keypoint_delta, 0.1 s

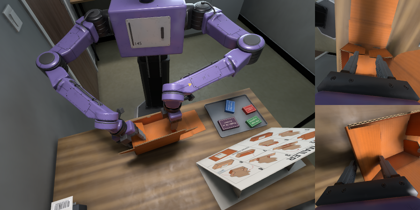R -132 688 287, 37 93 0, 89 -36 30, 65. L 32 660 363, 0 100 -1, 30 -1 -95, 50. Base. Camera 1579, -4 82 57, 100 5 0

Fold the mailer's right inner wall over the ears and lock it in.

R508509531466483438467521438 L501508499502501498499500506 B500500500
